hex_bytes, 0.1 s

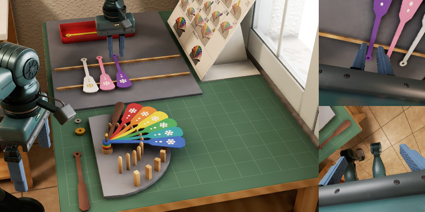R -228 611 685, 0 100 0, -15 0 -99, 110. L -130 755 1354, -1 100 1, -97 -1 -23, 22. Base. Camera 808, 0 58 82, 100 0 0

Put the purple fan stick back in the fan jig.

800800800800800800000800800800800800800CD5800800800
